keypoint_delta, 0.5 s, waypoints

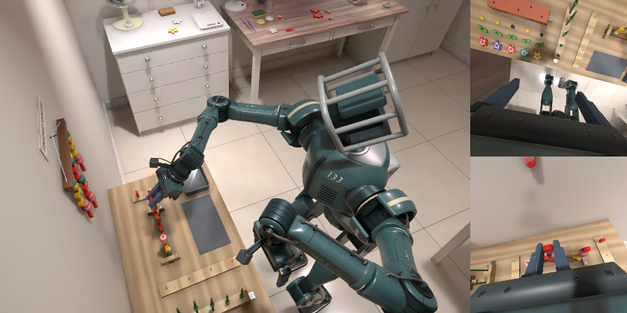R -269 920 598, -67 69 -29, -38 1 92, 19. L 88 796 342, 0 100 0, -41 0 91, 110. Base. Camera 1165, 0 76 65, 100 0 0

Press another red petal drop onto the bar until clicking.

R497496499498506520512506485 L499500499500500501499501501 B500500500
